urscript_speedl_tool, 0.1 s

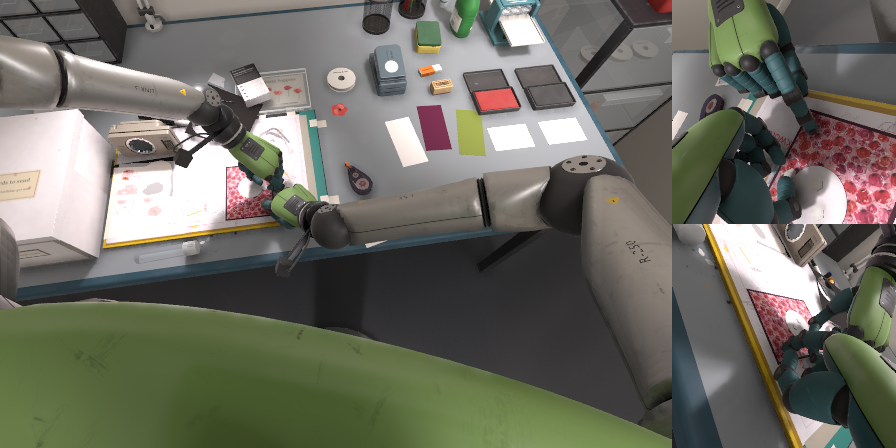R -99 679 305, -4 98 18, -75 -15 65, 0, tips 32 78 94, 29 110 121, 6 40 64, -10 38 59, -22 37 55. L -160 678 390, 0 100 1, -90 0 45, 4, tips 17 -33 106, 18 -61 108, 6 -44 74, -10 -40 66, -21 -39 60. Camera 681, 0 92 40, 100 0 0

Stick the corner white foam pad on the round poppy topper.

speedl(in_tool([0.000, 0.000, 0.000, 0.00, 0.00, 0.00]), a=5) # right
rq_move(255) # right
set_thumb([0.000, 0.000, 0.000]) # right
set_index([0.000, 0.000, 0.000]) # right
set_middle([0.000, 0.000, 0.000]) # right
set_ring([0.000, 0.000, 0.000]) # right
set_little([0.000, 0.000, 0.000]) # right
speedl(in_tool([0.000, 0.000, 0.000, 0.00, 0.00, 0.00]), a=5) # left
rq_move(243) # left
set_thumb([0.000, 0.000, 0.000]) # left
set_index([0.000, 0.000, 0.000]) # left
set_middle([0.000, 0.000, 0.000]) # left
set_ring([0.000, 0.000, 0.000]) # left
set_little([0.000, 0.000, 0.000]) # left
